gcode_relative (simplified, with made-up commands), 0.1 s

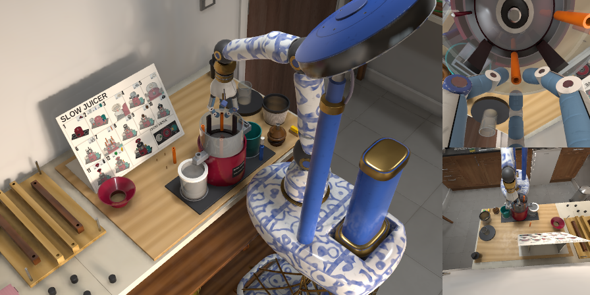R 425 20 235, 3 3 -100, 96 27 4, 23, tips 0 -19 146, 15 9 147, -19 11 146. Base. Camera -516 971 1433, 49 -50 -72, -71 -71 0

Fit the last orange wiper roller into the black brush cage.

G91 G1 X0.1 Y0.1 Z12.4 A0.0 B0.0 C0.0 S22.5
